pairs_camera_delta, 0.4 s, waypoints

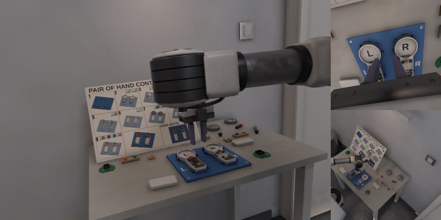R 113 102 778, 10 97 23, 93 -17 32, 32. Base. Camera 361, -9 -97 -23

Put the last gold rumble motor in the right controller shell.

position x=+59 y=-31 z=+152 rotation rx=+0.1 ry=-4.8 rz=-0.4 | base forward=+0 left=+0 turn_left=+0.0
